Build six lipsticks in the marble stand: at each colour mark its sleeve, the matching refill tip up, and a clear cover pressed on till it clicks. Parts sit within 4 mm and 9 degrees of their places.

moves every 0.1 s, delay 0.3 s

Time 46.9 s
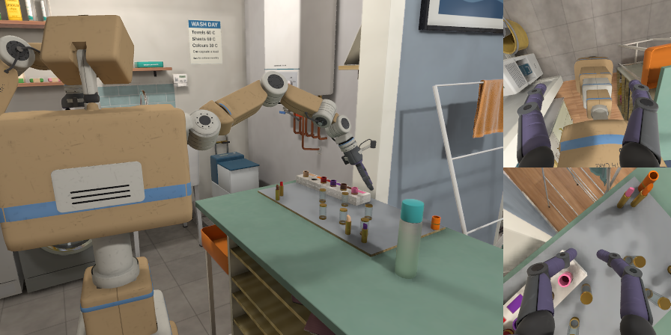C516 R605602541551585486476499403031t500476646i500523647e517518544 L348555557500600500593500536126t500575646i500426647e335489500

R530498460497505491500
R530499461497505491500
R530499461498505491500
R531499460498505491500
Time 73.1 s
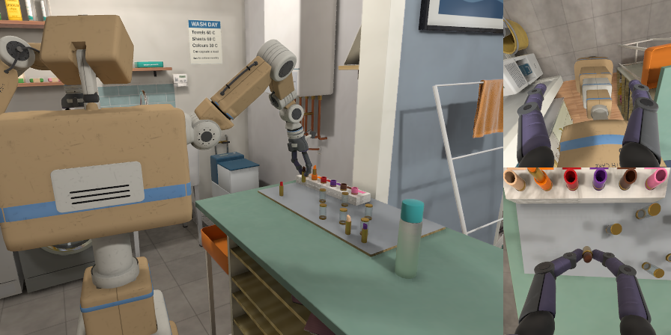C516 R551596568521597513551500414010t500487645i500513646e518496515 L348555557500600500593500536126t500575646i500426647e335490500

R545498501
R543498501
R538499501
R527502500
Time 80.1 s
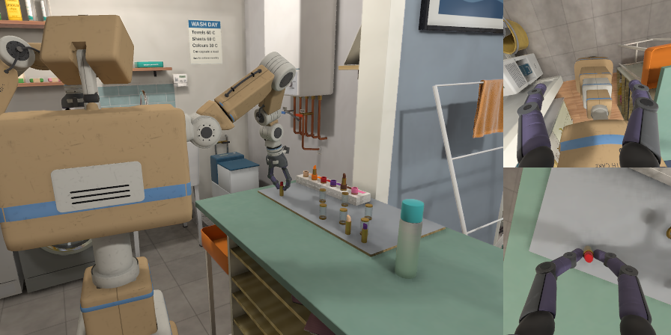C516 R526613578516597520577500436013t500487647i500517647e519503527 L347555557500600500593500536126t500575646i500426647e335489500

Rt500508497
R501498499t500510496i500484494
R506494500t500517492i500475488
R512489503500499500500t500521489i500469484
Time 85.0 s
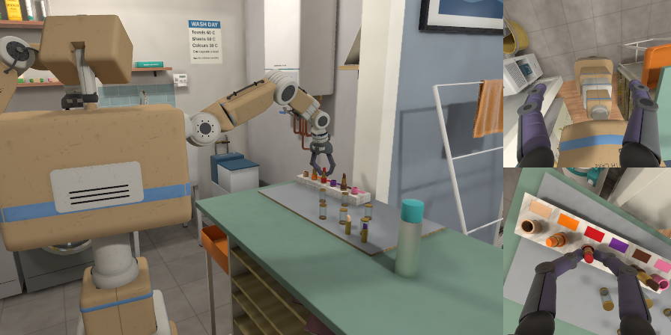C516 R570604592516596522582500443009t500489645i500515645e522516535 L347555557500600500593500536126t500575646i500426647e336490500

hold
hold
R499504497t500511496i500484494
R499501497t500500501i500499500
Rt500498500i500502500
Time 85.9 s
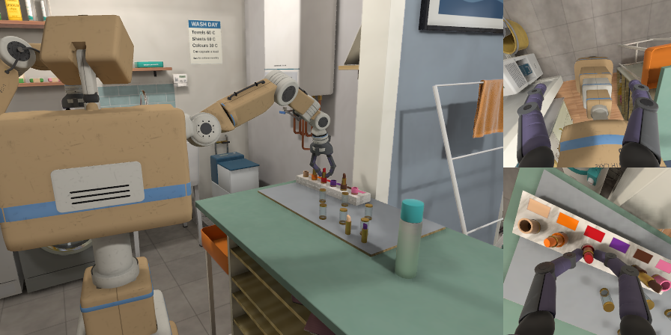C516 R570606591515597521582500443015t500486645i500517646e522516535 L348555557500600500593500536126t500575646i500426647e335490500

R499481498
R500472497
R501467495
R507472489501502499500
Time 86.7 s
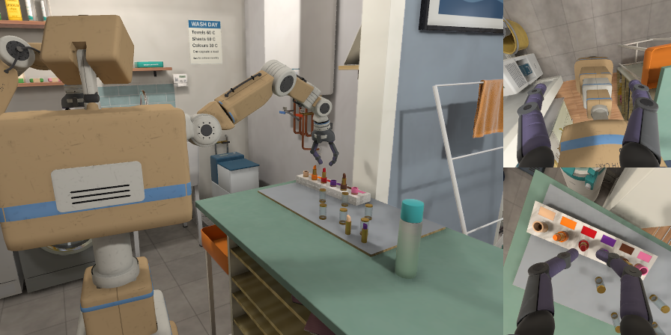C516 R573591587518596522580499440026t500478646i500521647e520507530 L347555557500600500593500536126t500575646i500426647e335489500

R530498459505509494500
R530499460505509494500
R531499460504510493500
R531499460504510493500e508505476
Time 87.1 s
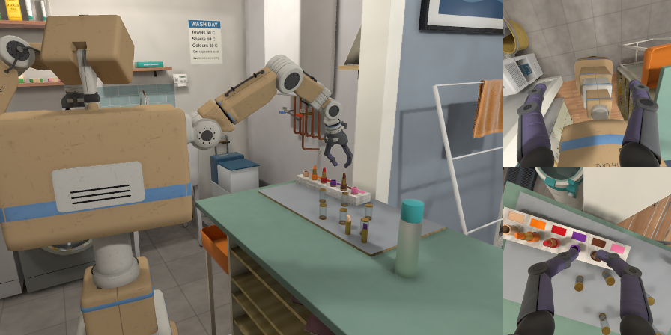C516 R586591571529592527572498431026t500478646i500521647e524505516 L348555557500600500593500536126t500575646i500426647e335489500

R530498460505509493500
R530499460505509493500
R530499461505509494500
R531498460505509493500
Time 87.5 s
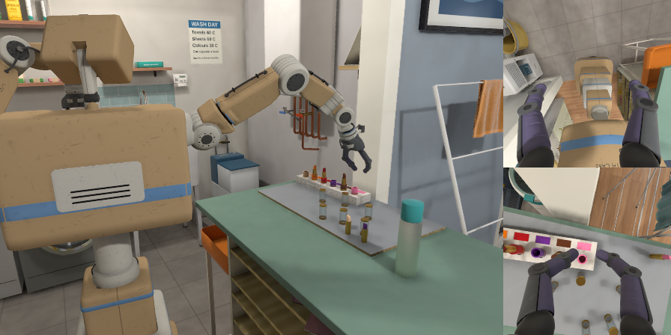C516 R599591554541587528561496421026t500478646i500521647e527506504 L348555557500600500593500536126t500575646i500426647e335489500

R531499460505509493500
R530502461505509493500
R531506461505509493500
R529517463505509494500
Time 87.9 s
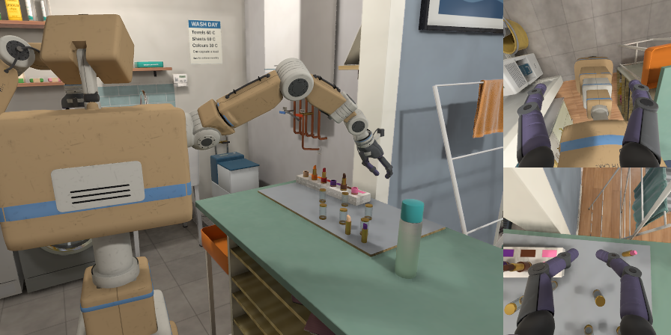C516 R613591537553580528550497413026t500478646i500521647e528510495 L347555557500600500593500536126t500575646i500426647e335489500

R525527467504508495500
R518525476503506495500
R511518485502504497500
R504509492
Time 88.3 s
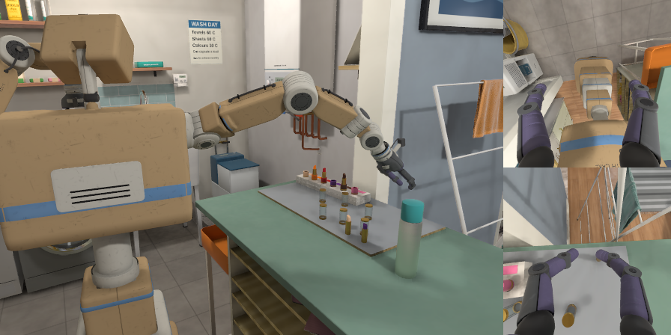C516 R626599521563573526538500408026t500478646i500521647e532521489 L348555557500600500593500536126t500575646i500426647e335489500

R501502497500501499500
hold
hold
R499508498
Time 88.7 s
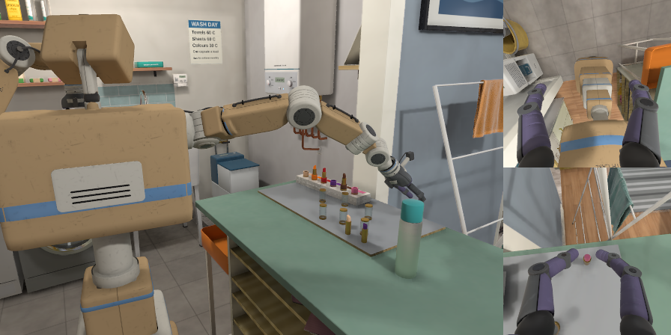C516 R629604517566571525535500406026t500478646i500521647e534527488 L347555557500600500593500536126t500575646i500426647e335489500

R499517498e503518499
R500519499
R499515499t500504500i500495500
R499510499
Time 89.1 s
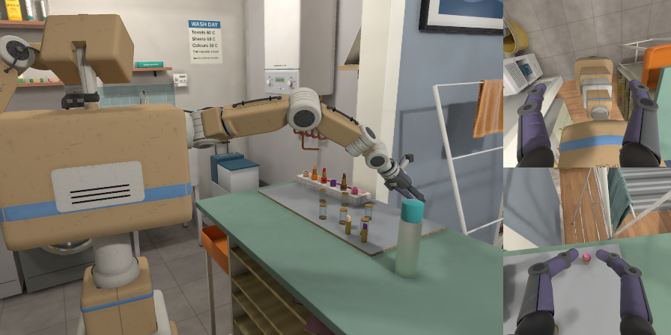C516 R629608517566571524535500406026t500478646i500521647e534530487 L347555557500600500593500536126t500575646i500426647e335490500

R498505499t500504500i500495500
Rt500504500i500495500
Rt500504500i500495500
Rt500504501i500495500
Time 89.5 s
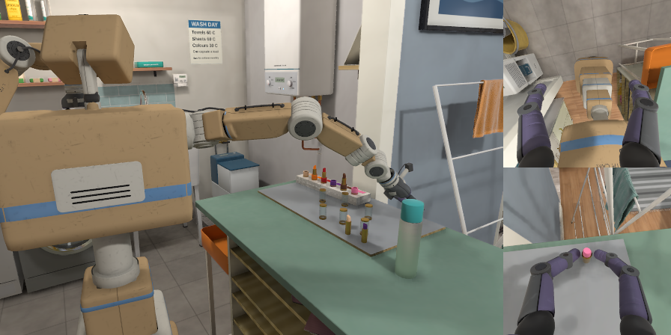C516 R629614517566571525535500406018t500482646i500517647e535534488 L347555557500600500593500536126t500575646i500426647e335490500

Rt500501500i500497499
Rt500504498i500492497
Rt500507496i500488494
Rt500508496i500487494
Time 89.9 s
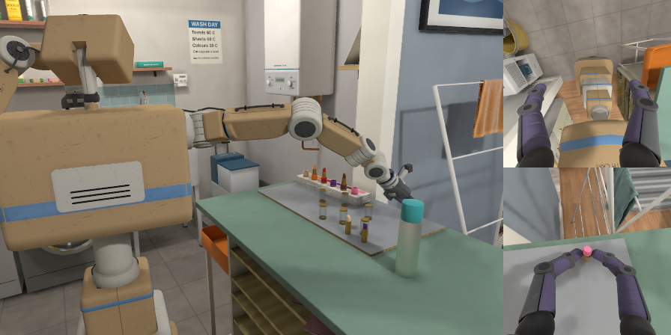C516 R629614517566571524535500406013t500485647i500515647e535534488 L347555557500600500593500536126t500575646i500426647e335490500

Rt500509497i500487495
Rt500511496i500484494
R495495502500499500500t500518492i500475487
R490491508500497500500t500521489i500469482
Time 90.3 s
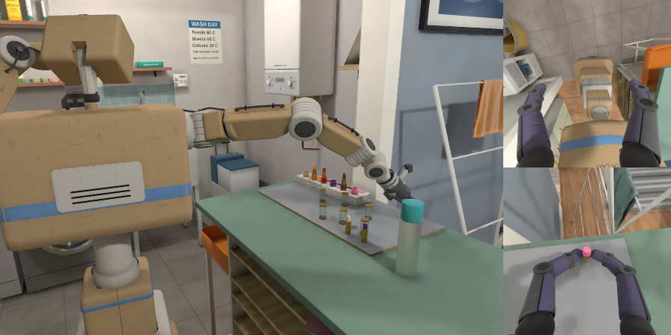C516 R629614517566571524535500406011t500485645i500513646e535534488 L348555557500600500593500536126t500575646i500426647e335490500

R482485517500495500500i500468482
R474480524500494500500
R469475529500492500500
R467473532501491500500
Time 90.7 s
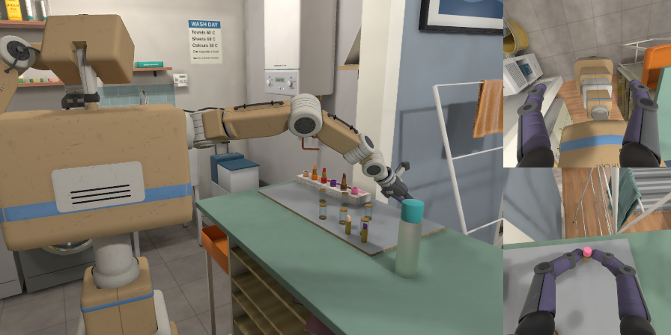C516 R625611521565571527538500408010t500487645i500513646e534529487 L348555557500600500593500536126t500575646i500426647e335490500

R466475532501491501500e491476499
R466478533500491501500e492480500
R467485533500491500500
R467491533501491500500
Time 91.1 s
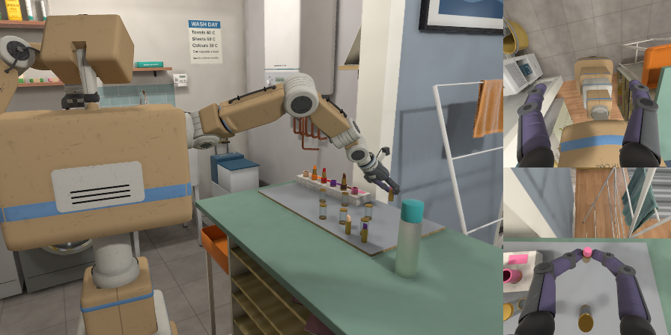C516 R612600535562571534549500413009t500487645i500513646e530515487 L347555557500600500593500536126t500575646i500426647e335490500

R468497531501491500500
R471501527500492500500
R478503519500494501500
R487503511500496501500
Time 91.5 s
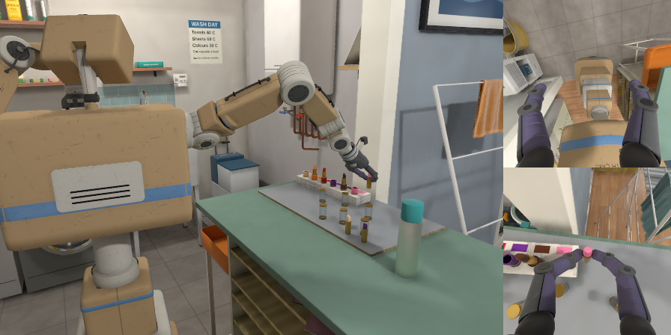C516 R598597550557571542560499420009t500487645i500513646e528510489 L347555557500600500593500536126t500575646i500426647e335490500

R494501505501498500500
hold
hold
hold
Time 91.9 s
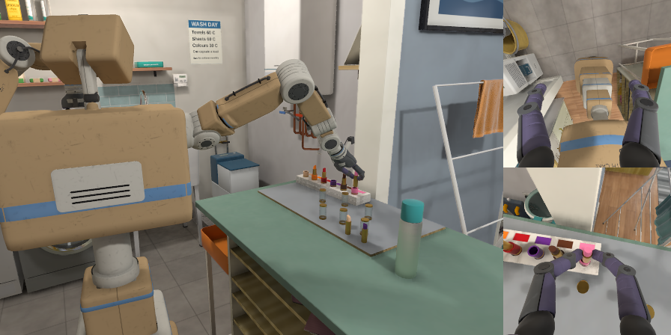C516 R592598557554571545565500424009t500487645i500513646e528510492 L348555557500600500593500536126t500575646i500426647e335490500

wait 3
R500497499
hold
R500498498
hold
hold
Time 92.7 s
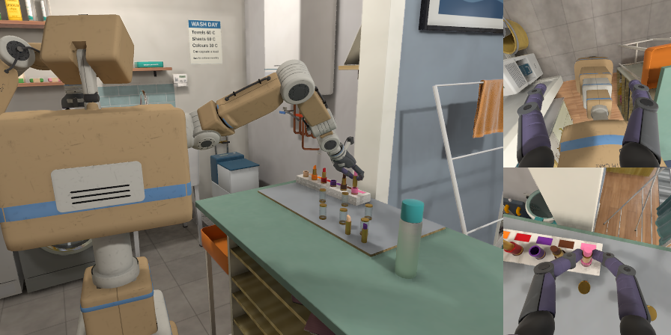C516 R592598557554571546565500424009t500487645i500513646e528510491 L347555557500600500593500536126t500575646i500426647e335490500

R499500499
R500502499
R500503499
R499504499
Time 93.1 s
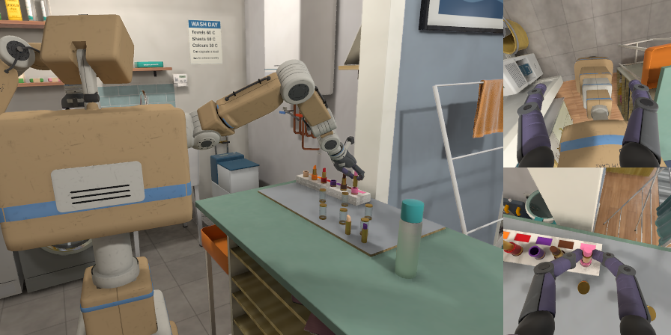C516 R592598557554571546565500424009t500487645i500513646e528510492 L347555557500600500593500536126t500575646i500426647e335490500

R499504499
R499504499
R499505498
R499506499
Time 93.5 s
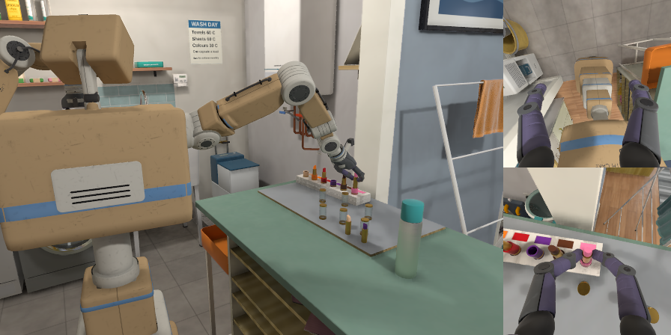C516 R592600557554570546565500424009t500487645i500513646e529511492 L347555557500600500593500536126t500575646i500426647e335490500

R500508499
R500509498
R499510498
R498511498
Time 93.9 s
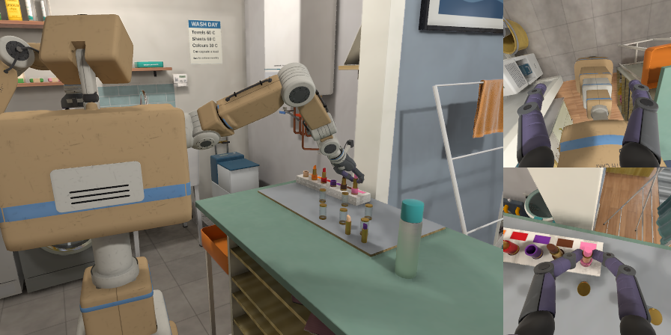C516 R592601557555570546564500424009t500487645i500513646e530512493 L347555557500600500593500536126t500575646i500426647e335490500

R498512499
R499512499
R499510499
hold
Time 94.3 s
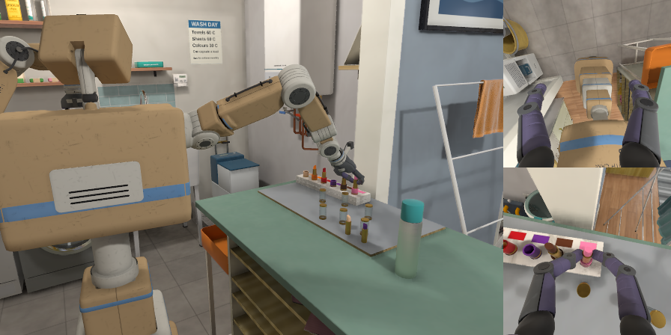C516 R592603557555570546564500423009t500487644i500513646e530514493 L347555557500600500593500536126t500575646i500426647e336490500

hold
R499510498
R499512498
R498511498
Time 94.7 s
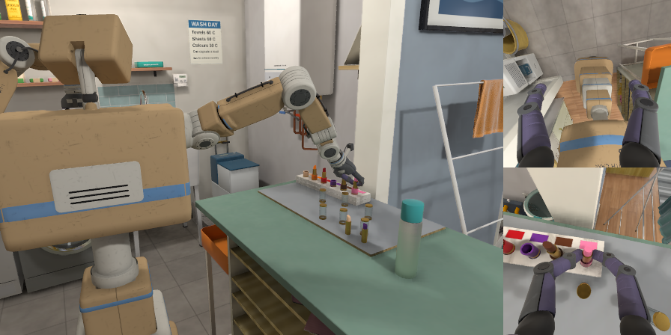C516 R592604557555570546564500423009t500487644i500513646e530514493 L347555557500600500593500536126t500575646i500426647e336490500

hold
hold
R499505498t500515493i500475488
R499502498t500505498i500491497e500501499
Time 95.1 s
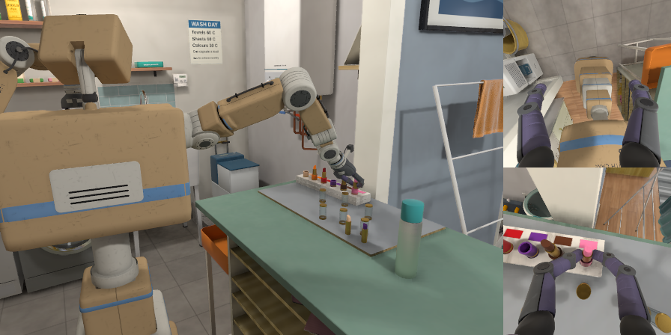C516 R592605557555569546564500423009t500487644i500513646e531515494 L347555557500600500593500536126t500575646i500426647e336490500

R499501498t500499500i500501500e501502499
Rt500497500i500503500
R498500499t500496500i500505500
R498495499t500494501i500507500
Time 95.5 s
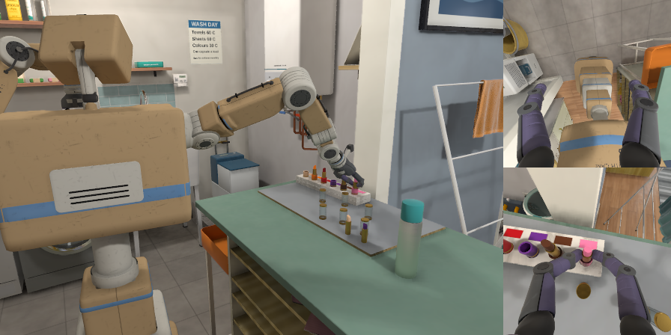C516 R592605557555570546564500423011t500486645i500513646e531515493 L347555557500600500593500536126t500575646i500426647e336490500

R499487498
R499480497
R497470494500502500500i500501500
R495466488500505500500
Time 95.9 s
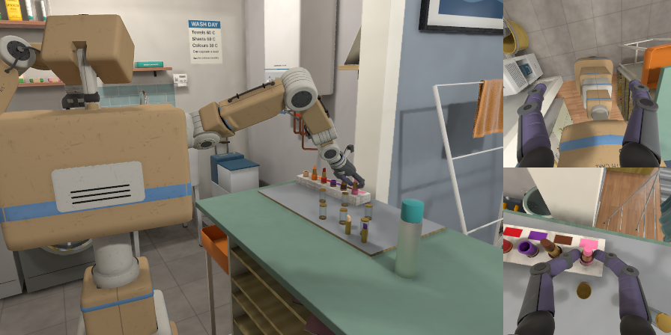C516 R592605557554571546565500424022t500480645i500519646e530513492 L348555557500600500593500536126t500575646i500426647e335489500

R492474478500510500500
R489486469500515500500
R487493464500517500500e490488490
R487497461500518500500
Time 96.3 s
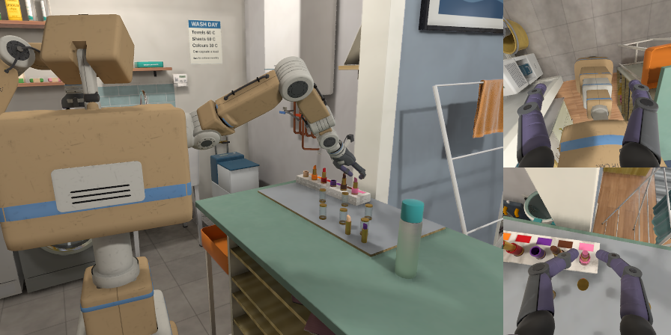C516 R591593553557571543560500420026t500478646i500521646e525504489 L347555557500600500593500536126t500575646i500426647e335489500

R487499461500519500500
R486499460500520500500
R486499461500519500500e486478523
R486499461500519500500e481471545
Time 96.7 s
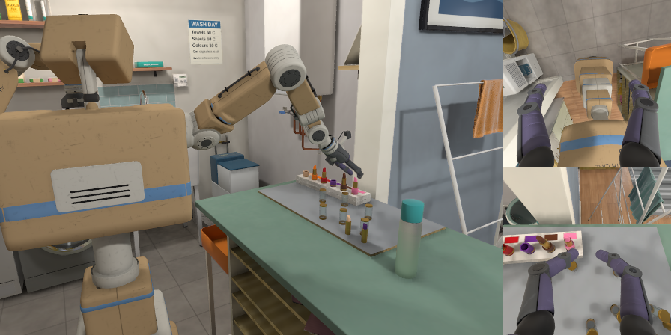C516 R585591538566571527538500407026t500478646i500521646e520499485 L347555557500600500593500536126t500575646i500426647e335489500

R486499460499519500500e481476550
R486499460500519501500e485486540
R487500460500519501500e492494526
R487504460500519500500e499500518
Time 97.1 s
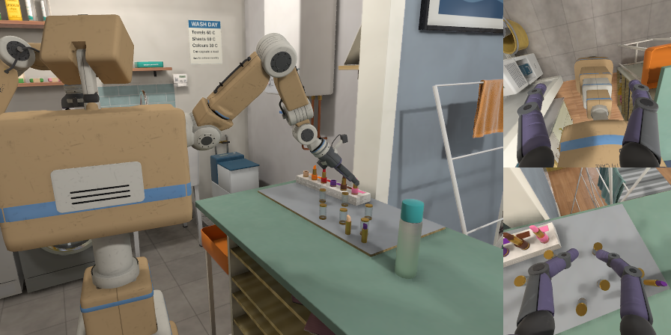C516 R579591521571570507510500401026t500478646i500521646e513489499 L347555557500600500593500536126t500575646i500426647e335490500

R487516461500518500500
R488527464500517500500
R492528473499513500500
R495521483499508500500
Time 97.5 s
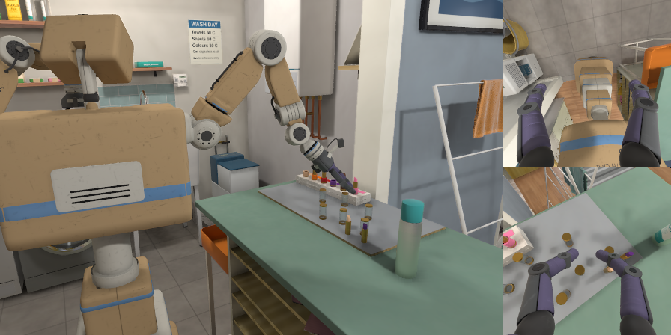C516 R573593504570571488483501401026t500478646i500521646e512488507 L347555557500600500593500536126t500575646i500426647e335489500

R497510491500504500500
hold
hold
hold
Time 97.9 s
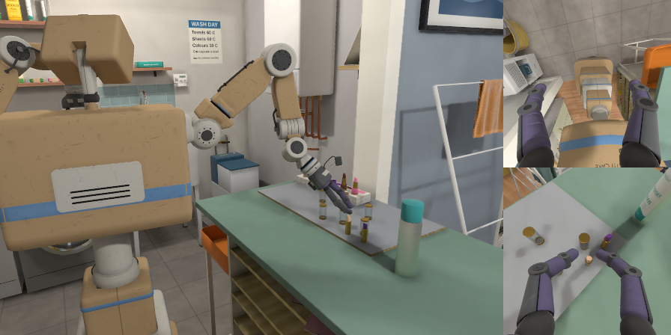C516 R570604494567571477467500406026t500478646i500521646e519497512 L348555557500600500593500536126t500575646i500426647e335490500

hold
hold
R499499499
R499500499
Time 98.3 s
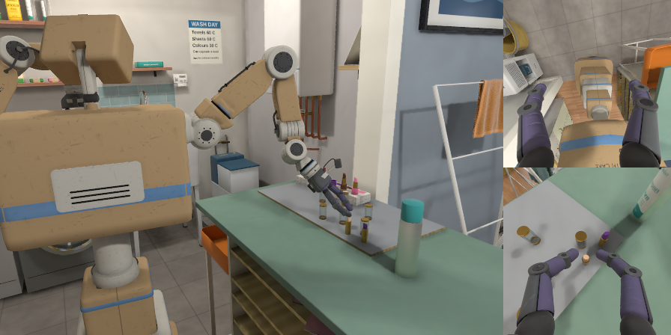C516 R569604493567571476466500406026t500478646i500521646e519497512 L347555557500600500593500536126t500575646i500426647e335490500

hold
hold
R500498499
hold
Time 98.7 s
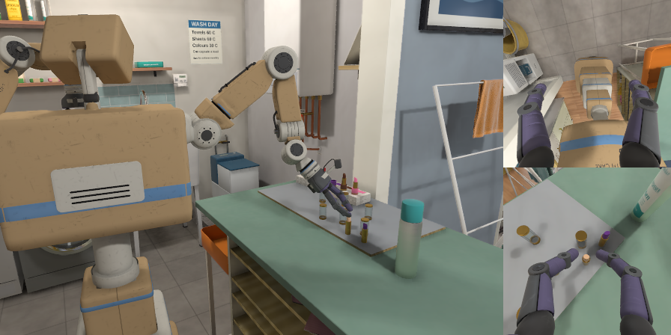C516 R569604494566571476466500406026t500478646i500521646e519497512 L347555557500600500593500536126t500575646i500426647e335490500

R500503499
R499513499
R500519499
R500519499
R499513499t500504500i500496500
R499508498
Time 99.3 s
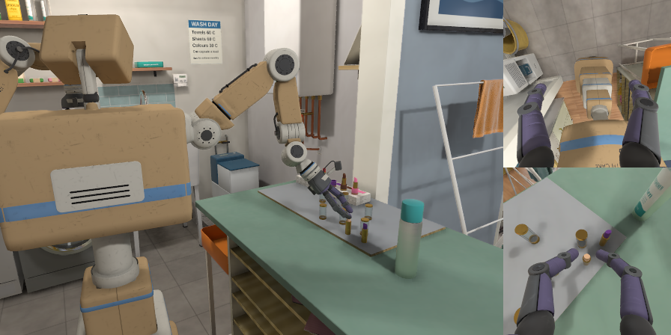C516 R569608494566571476466500406026t500478646i500521646e523502514 L347555557500600500593500536126t500575646i500426647e335490500

R500503498t500504500i500496500
Rt500504500i500496500
R499499499t500504500i500496500
Rt500504500i500496500
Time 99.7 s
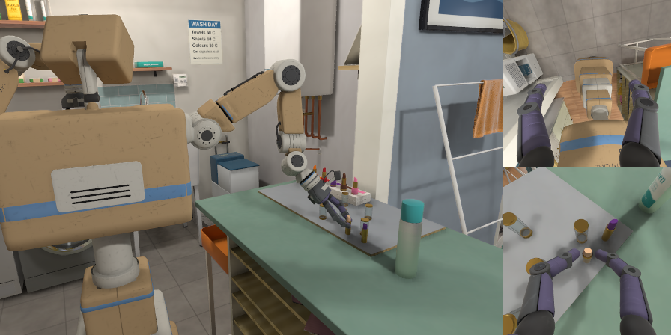C516 R570614494567571476466500406020t500482646i500518646e525507516 L347555557500600500593500536126t500575646i500426647e335490500

Rt500499500i500498500
Rt500502499i500495498
Rt500506497i500491496
Rt500509496i500488495
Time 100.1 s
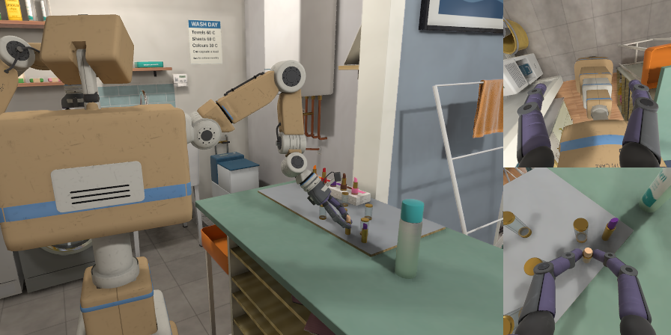C516 R570614494567571476466500406014t500485646i500516647e525507516 L347555557500600500593500536126t500575646i500426647e335490500

Ri500489496
R499495499t500513495i500481492
R499490500t500520491i500471485
R499482504500499500500t500520490i500471484
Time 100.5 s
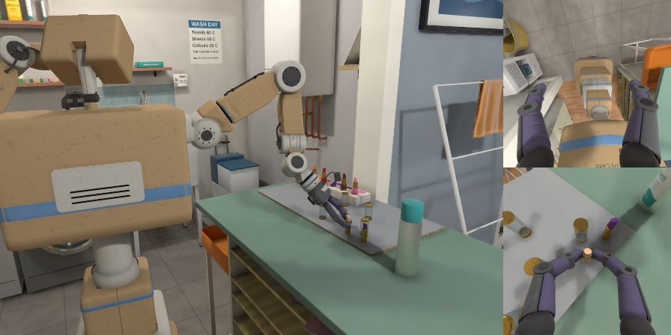C516 R570614494567571476466500406011t500486645i500514646e525507516 L347555557500600500593500536126t500575646i500426647e335490500

R498472511500498500500t500520490i500470484
R496466521500496500500
R495465530500495500500
R494465536500494500500
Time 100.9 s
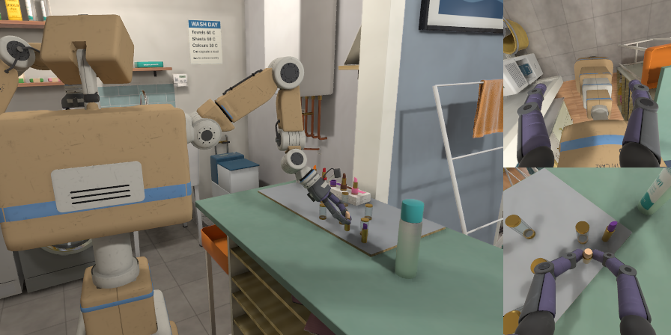C516 R569609496567571477467500406009t500487645i500513646e521500515 L348555557500600500593500536126t500575646i500426647e335490500

R494465540500493500500
R494469542500493500500e478482500
R493476541501493500500e491491493
R493486540501492500500e505501493
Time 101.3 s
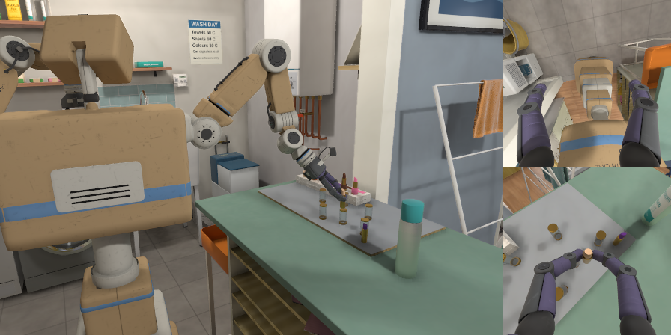C516 R567594510568571482475500403009t500487645i500513646e509488516 L347555557500600500593500536126t500575646i500426647e335490500

R494493541500492500500e515510497
R494498541500493500500e520518501
R494499542500493500500e522522504
R494499541501493499500e517520510
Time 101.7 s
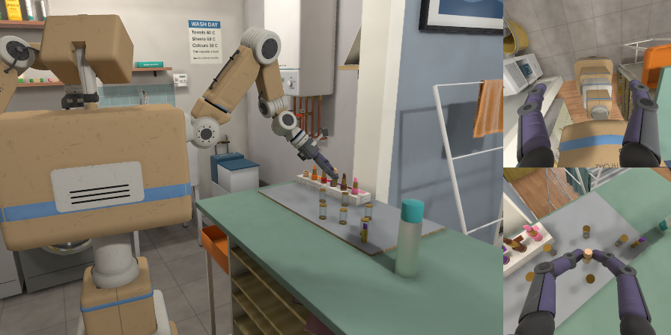C516 R565585529570571490486500401009t500487645i500513646e509487513 L347555557500600500593500536126t500575646i500426647e335489500

R493499540501493499500e508515518
R493498540500492499500
R493498540500492500500
R493499541501492500500
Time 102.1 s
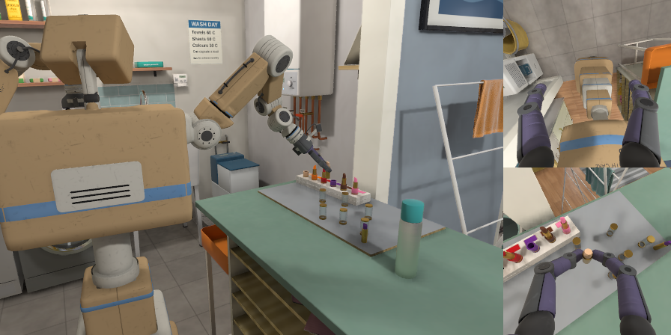C516 R563585548570571497496500400009t500487645i500513646e516494517 L348555557500600500593500536126t500575646i500426647e335490500

R493499541501493500500
R493498540501493500500
R493499540501492500500
R493498541501492500500
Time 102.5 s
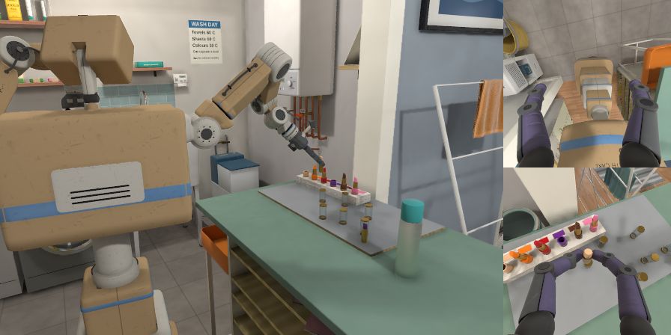C516 R561585566570571505507500400009t500487645i500513646e515498527 L347555557500600500593500536126t500575646i500426647e335490500

R494498540500492500500
R494498540500492499500
R493498541501492499500
R493501540501493500500
